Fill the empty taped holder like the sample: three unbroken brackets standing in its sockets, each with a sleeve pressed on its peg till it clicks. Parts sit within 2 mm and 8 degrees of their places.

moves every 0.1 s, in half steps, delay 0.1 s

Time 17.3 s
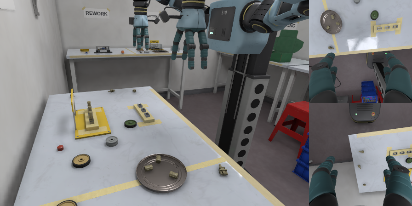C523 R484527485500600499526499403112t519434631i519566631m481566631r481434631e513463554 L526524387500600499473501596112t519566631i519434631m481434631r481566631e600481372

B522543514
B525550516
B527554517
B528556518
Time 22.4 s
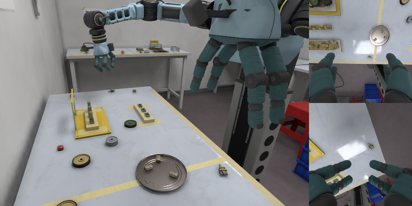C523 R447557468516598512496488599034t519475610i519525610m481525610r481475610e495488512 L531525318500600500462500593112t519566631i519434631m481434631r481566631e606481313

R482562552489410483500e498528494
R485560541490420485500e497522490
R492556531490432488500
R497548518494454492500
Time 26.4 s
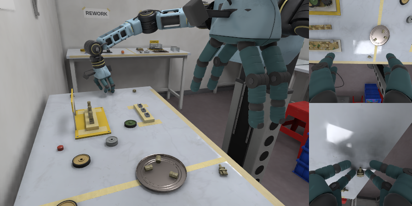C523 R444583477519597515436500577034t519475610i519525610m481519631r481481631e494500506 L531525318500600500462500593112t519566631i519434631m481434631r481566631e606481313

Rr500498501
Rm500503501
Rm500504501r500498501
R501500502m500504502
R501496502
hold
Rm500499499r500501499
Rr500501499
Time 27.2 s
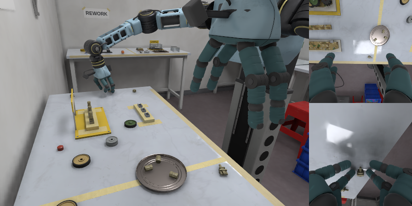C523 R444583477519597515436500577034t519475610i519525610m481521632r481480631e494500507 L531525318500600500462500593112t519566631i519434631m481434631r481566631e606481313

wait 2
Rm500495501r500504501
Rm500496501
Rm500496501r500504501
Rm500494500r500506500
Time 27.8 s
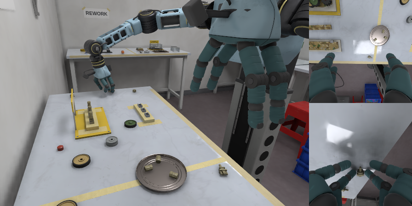C523 R444583477519597515436500577034t519475610i519525610m481516632r481483632e494500507 L531525318500600500462500593112t519566631i519434631m481434631r481566631e606481313

Rm500495499r500506499
hold
Rm500495499r500506499
Rm500492498r500508498
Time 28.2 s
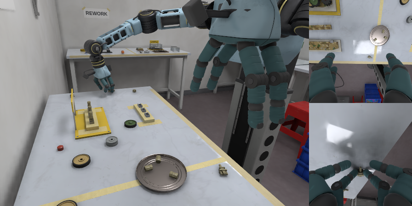C523 R444583477519597515436500577034t519475610i519525610m481514632r481486632e494500507 L531525318500600500462500593112t519566631i519434631m481434631r481566631e606481313

Rm500491497
Rm500490496r500509497
Rr500510496
hold
hold
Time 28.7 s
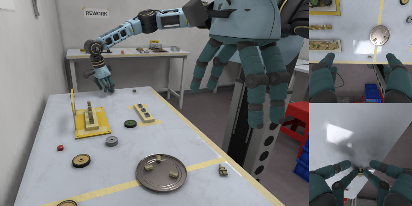C523 R444583477519597515436500577034t519475610i519525610m481513632r481487632e494500507 L531525318500600500462500593112t519566631i519434631m481434631r481566631e606481313

R503486500
R500472497497498500500
R492450488491494502500
R484432475481490503500
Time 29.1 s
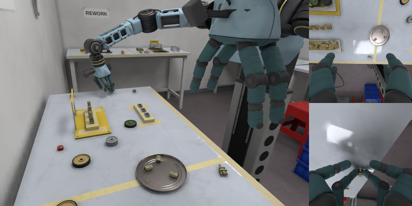C523 R443580477518597514435501576034t519475610i519525610m481513632r481487632e494498508 L531525318500600500462500593112t519566631i519434631m481434631r481566631e606481313

R471416451464482510500
R460408429444478521500
R454412415430476528500
R456420411419480532500
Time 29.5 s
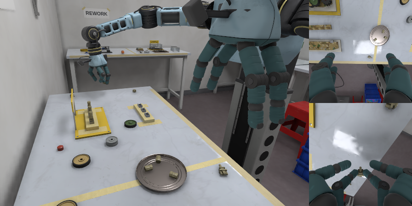C523 R437565467510599492427513567034t519475610i519525610m481513632r481487632e495494513 L531525318500600500462500593112t519566631i519434631m481434631r481566631e606481313

R463434411414484531500
R473444413411488531500
R490456417408494528500
R508464420407502527500
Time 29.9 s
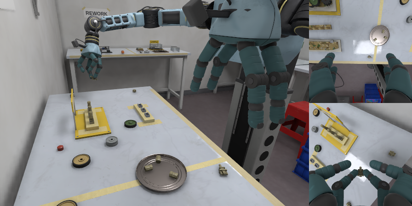C523 R431553449496582444417528548034t519475610i519525610m481513632r481487632e499499521 L531525318500600500462500593112t519566631i519434631m481434631r481566631e606481313

R540476421409512522500
R571486426412522520500e556566563
R602498437428532517500e570566567
R620508453448542513500e580568563
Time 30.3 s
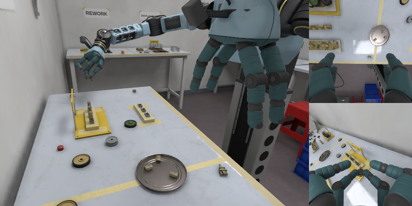C523 R438548434481540410415539535034t519475610i519525610m481513632r481487632e508510532 L530525318500600500462500593112t519566631i519434631m481434631r481566631e606481313

R628516465472546511500
R627518473491548511500e555534537
R620516477503546510500e527512519
R611512479510544512500
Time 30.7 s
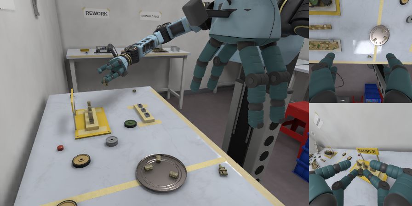C523 R459551427453524415424538552034t519475610i519525610m481513632r481487632e519516540 L531525318500600500462500593112t519566631i519434631m481434631r481566631e606481313

R604514483516542513500
R597518488522542513500
R592520490524540513500
R586520490526538515500e477564427
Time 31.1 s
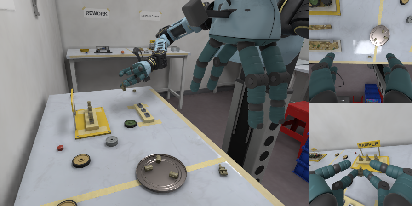C523 R477553424431527433438526574034t519475610i519525610m481513632r481487632e518524535 L531525318500600500462500593112t519566631i519434631m481434631r481566631e606481313

R580524489526536515500e454548400
R575526489527534519500e440534377
R562534489522530520500e454534379
R549538490520524520500e477536396
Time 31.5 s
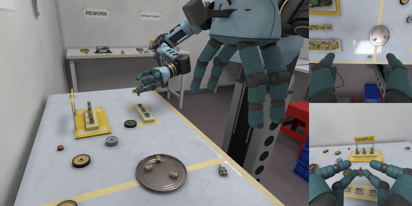C523 R491558423416528454454508589034t519475610i519525610m481513632r481487632e510532516 L531525318500600500462500593112t519566631i519434631m481434631r481566631e606481313

R528534492512516514500e493526433
R509526495
R496516498
R493512498
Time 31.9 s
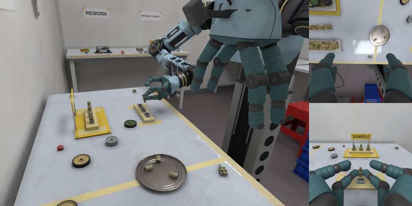C523 R495563421410524464462499593034t519475610i519525610m481513632r481487632e510535508 L531525318500600500462500593112t519566631i519434631m481434631r481566631e606481313

hold
R498502501
hold
hold
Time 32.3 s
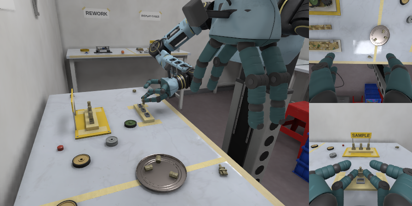C523 R494565421410524464462499593034t519475610i519525610m481513632r481487632e510535508 L531525318500600500462500593112t519566631i519434631m481434631r481566631e606481313

hold
hold
R500500503
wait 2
R503512503
R505524503498498501500
R505526503
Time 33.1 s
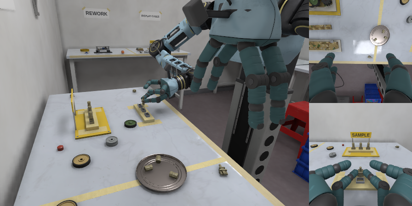C523 R494567421410524463462499593034t519475610i519525610m481513632r481487632e510536508 L531525318500600500462500593112t519566631i519434631m481434631r481566631e606481313

R503520503
R500512503
R498508501
R498506501
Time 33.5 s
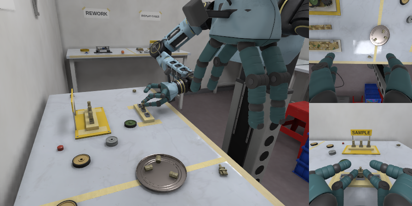C523 R494570421410523463461499592034t519475610i519525610m481513632r481487632e511536508 L531525318500600500462500593112t519566631i519434631m481434631r481566631e606481313

R498506501
R498504501
R501504502
R501506502
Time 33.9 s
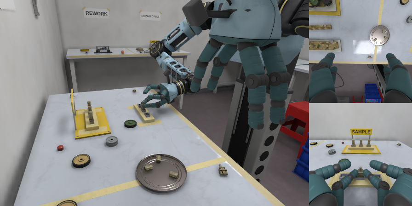C523 R494570421410523463461499592034t519475610i519525610m481513632r481487632e511537507 L531525318500600500462500593112t519566631i519434631m481434631r481566631e606481313

R501508502
R500510503
hold
R500504503
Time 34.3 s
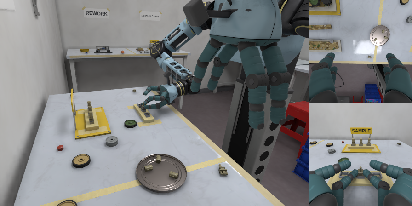C523 R494572421410523463461499592034t519475610i519525610m481513632r481487632e511537507 L531525318500600500462500593112t519566631i519434631m481434631r481566631e606481313

hold
hold
hold
hold
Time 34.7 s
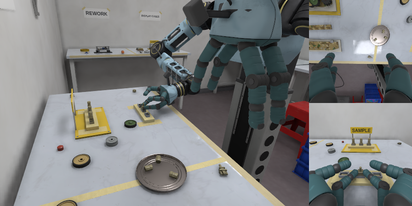C523 R494572421410523463461499592034t519475610i519525610m481513632r481487632e511537507 L531525318500600500462500593112t519566631i519434631m481434631r481566631e606481313

Rm500505499r500495499
Rm500504499r500496499
Rm500504499r500496499
Rm500506500r500494500
Rm500504500r500496500
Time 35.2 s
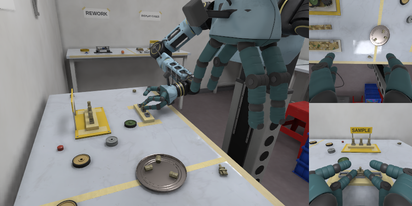C523 R494572421410523463461499592034t519475610i519525610m481517631r481483631e511537507 L531525318500600500462500593112t519566631i519434631m481434631r481566631e606481313

Rr500498500
hold
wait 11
R514484507 L498500504498510501500t500488500i500512500m500512500r500488500
R522468513 L495504507497522500500
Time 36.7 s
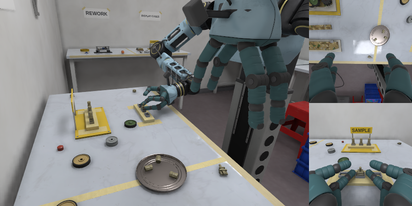C523 R494572421410523463461499592034t519475610i519525610m481520631r481480631e511537508 L531525318500600500463500593112t519566631i519434631m481434631r481566631e606481313

R507452515499500498500 L486510512494538500500t500489500i500511500m500511500r500489500
R479444515496502495500 L477518517493552498500t500489499i500510499m500510499r500490499
R434440515491504484500 L467532523492568497500t500489499i500511500m500511500r500489500
R397440514484508469500 L463546531490582495500t500489494i500511496m500511496r500489496
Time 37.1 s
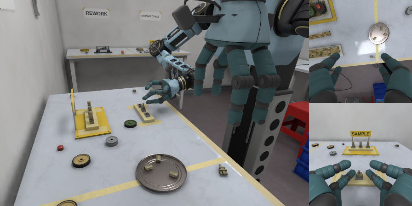C523 R494564423411525463462501592034t519475610i519525610m481520631r481480631e509533512 L528528319500600497487503599086t519550631i519448631m481448631r481552631e602481313

R374442518478512458500 L470556539488590495500t500486486i500512489m500512489r500488489
R368446523475516453500 L484564546489592493500t500484483i500515485m500515485r500485485
R368452531474520448500 L506572553491592492500t500487486i500515484m500515484r500485484e483506501
R372454538475524445500 L526578562491592489500t500490490i500512487m500512487r500488487
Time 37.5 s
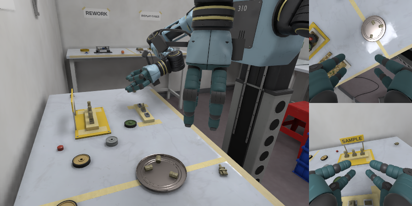C523 R471555427416543466472521594034t519475610i519525610m481520631r481480631e505520522 L523538326501599489542509590052t519532617i519464621m481464621r481536621e596482313

R382460550475530443500 L550584568490592488500t500497496i500509491m500509491r500491491
R397462561474534438500 L567588572490590485500t500498497i500503496m500503496r500497496
R423468576475542434500 L582592572490588485500t500499499i500502498m500502498r500498498
R449474591479548432500 L588592572491582484500t500495497i500506497m500506497r500494497
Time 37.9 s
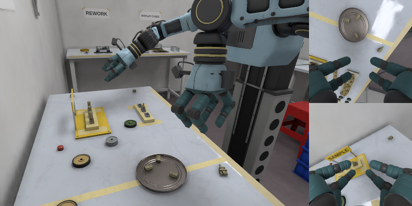C523 R450549436430566472502541591034t519475610i519525610m481520631r481480631e505510527 L531554337501598481585509552036t519526610i519474611m481474611r481526611e598486313

R486482607481554432500 L582584562493572485500t500499500i500501500m500501500r500499500
R516488618484556432500 L566574546495558485500t500495497i500508496m500508496r500492496
R546496621490556435500 L544558531497540490500t500502501i500498500m500498500r500502500
R566500620496556440500 L527542516498524494500
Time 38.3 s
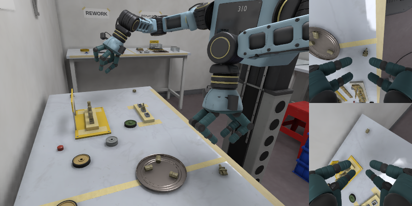C523 R448546456455587481548541577034t519475610i519525610m481520631r481480631e509504535 L545569348501597476599502511028t519522608i519478609m481478609r481522609e597490313

R581504617502558443500 L514524507
R589506611506556448500 L507510502502504499500
R582506593509552453500
R568506574510544460500
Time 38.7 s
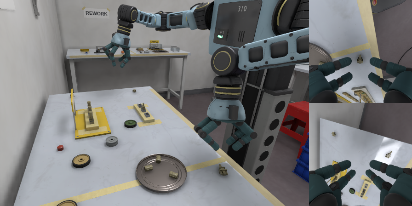C523 R462546476481598492582520554034t519475610i519525610m481520631r481480631e517498544 L547574349501597476600500504034t519525610i519475609m481475609r481525609e597491313

R546504548510534468500
R528504526509524477500
R515502511507514486500
hold
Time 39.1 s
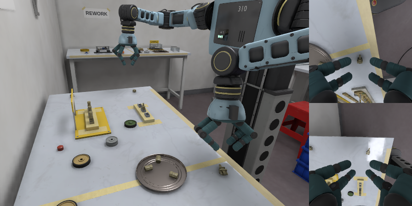C523 R470547485498600498593502536034t519475610i519525610m481520631r481480631e518498545 L547573349501597476600500504034t519525610i519475609m481475609r481525609e597491313

hold
hold
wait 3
R502500499
R503500497
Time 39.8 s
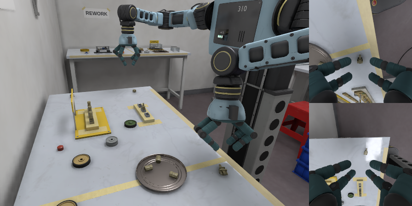C523 R470547485500600500594500535034t519475610i519525610m481520631r481480631e518498544 L547573349501597476600500504034t519525610i519475609m481475609r481525609e597491313

hold
hold
hold
Lm500508505r500492505
hold
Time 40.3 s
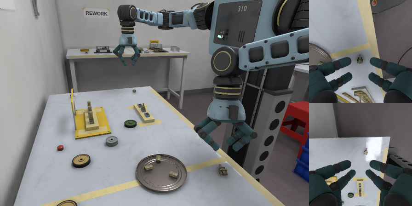C523 R470547484500600500594500535034t519475610i519525610m481520631r481480631e518498544 L547573349501597476600500504034t519525610i519475609m481475609r481525609e597491313

Lm500508505r500492505
Lm500508504r500492504
Lm500509504r500491504
Lm500509503r500491503
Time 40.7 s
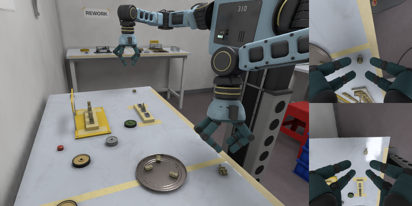C523 R470547484500600500594500535034t519475610i519525610m481520631r481480631e518498544 L547573349501597476600500504034t519525610i519475609m481484615r481516615e597491313

Lm500508503r500492503
Lm500504504r500496504
Lm500500505r500500505
Lm500497505r500503505
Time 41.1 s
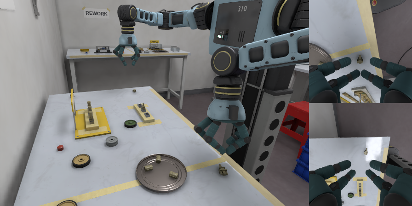C523 R470547484500600500594500535034t519475610i519525610m481520631r481480631e518498544 L547573349501597476600500504034t519525610i519475609m481492620r481508620e597491313

Lm500496506r500505506
Lm500495505r500505505
Lm500494505r500506505
L503502500m500497502r500502502
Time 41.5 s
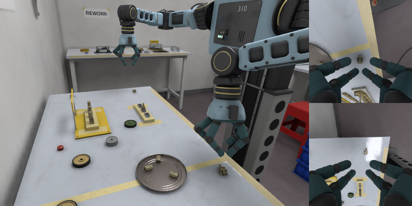C523 R470547484500600500594500535034t519475610i519525610m481520631r481480631e518498544 L547573349501597476600500504034t519525610i519475609m481487626r481513626e597491313

L502512499m500497502r500502502
L499526498500498500500m500498502r500502502
L499534498m500498502
L500536500m500498502r500503502
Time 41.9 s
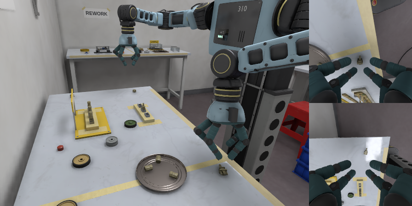C523 R470547484500600500594500535034t519475610i519525610m481520631r481480631e518498544 L547576349501597476600500505034t519525610i519475609m481484629r481516629e595492313

L503528500m500497502r500503502e496518501
L503522500e498520501
L503514500e501518502
L503510500e500508500
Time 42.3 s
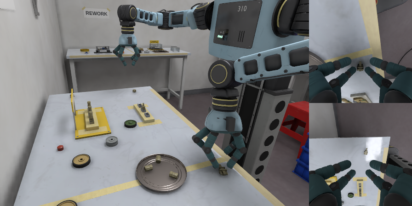C523 R470547484500600500594500535034t519475610i519525610m481520631r481480631e518498544 L547582349502597476600500505034t519525610i519475609m481481631r481519631e595496313

hold
hold
hold
Lm500504501r500496501
hold
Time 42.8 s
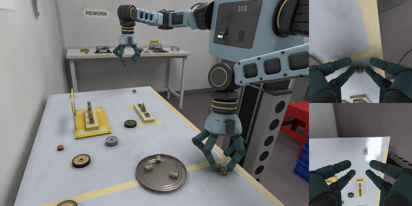C523 R470547484500600500594500535034t519475610i519525610m481520631r481480631e518498544 L547582349501597476600500505034t519525610i519475609m481481631r481519631e595496313

Lm500504501r500495501
Lm500506500r500494500
hold
Lr500496499
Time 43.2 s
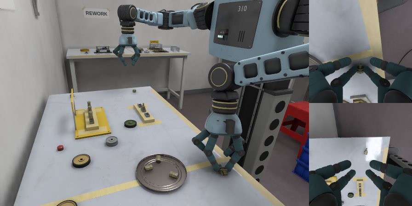C523 R470547484500600500594500535034t519475610i519525610m481520631r481480631e518498544 L547582349501597476600500505034t519525610i519475609m481486632r481514632e595496313

Lm500507498r500494498
Lm500509497r500491497
Lm500510496r500490496
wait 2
L501488502m500510496
L500474503
L490452506
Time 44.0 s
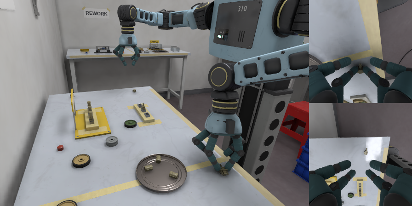C523 R470547484500600500594500535034t519475610i519525610m481520631r481480631e518498544 L547581349501597476600500505034t519525610i519475609m481487632r481513632e595495313

L475434514500498503500
L447420530496484517500
L423416545493466532500
L403424559495452546500
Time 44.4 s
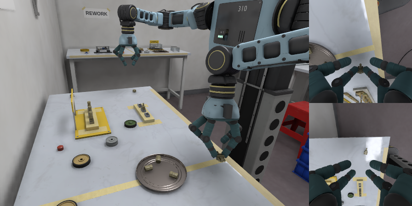C523 R470547484500600500594500535034t519475610i519525610m481520631r481480631e518498544 L540569352497597475599506510034t519525610i519475609m481487632r481513632e590491314

R501500502 L395434568497446558500
L398448574502442564500
L404458579506442569500e403502546
L414468581513442571500e408510549
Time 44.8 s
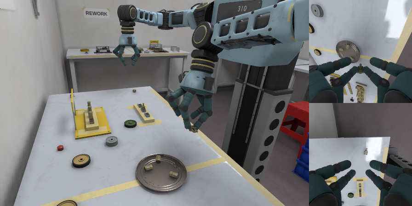C523 R470547484500600500594500535034t519475610i519525610m481520631r481480631e518498544 L521558364474591468582538542034t519525610i519475609m481487632r481513632e573490320

L425474585517444572500
L436482586523448573500
L447488589527450574500
L462494591532454575500e424522575
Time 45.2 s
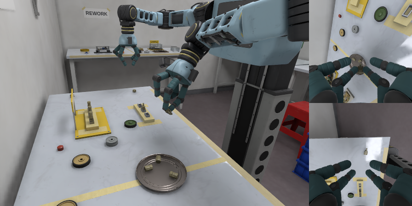C523 R470547485500600500594500535034t519475610i519525610m481520631r481480631e518497544 L507553379449578463541560569034t519525610i519475609m481487632r481513632e558495330

L473500591535458575500e420498592
L483506588537464574500e424486602
L490512584540468571500e433496610
L498516575540474566500e446504606
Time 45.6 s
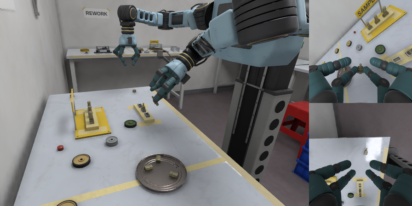C523 R470547485500600500594500535034t519475610i519525610m481520631r481480631e518498544 L501553395428557461494551586034t519525610i519475609m481487632r481513632e544495348

L503522566541480560500e460514597
L504528557540484556500e468516598
L505532549540488553500e475514597
L503536537535492547500e483518582
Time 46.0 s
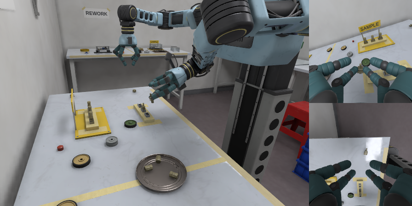C523 R470547485500600500594500535034t519475610i519525610m481520631r481480631e518498544 L500557407415536462468521592034t519525610i519475609m481487632r481513632e537497366

L500538521528494536500e492522565
L497532508518496521500e497518539
L494524500
L495516497
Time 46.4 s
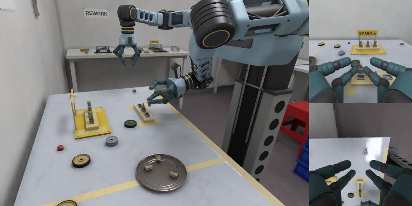C523 R470547485500600500594500535034t519475610i519525610m481520631r481480631e518498544 L499563411410524464463500593034t519525610i519475609m481487632r481513632e536501375

L496510495
hold
L500502497
hold
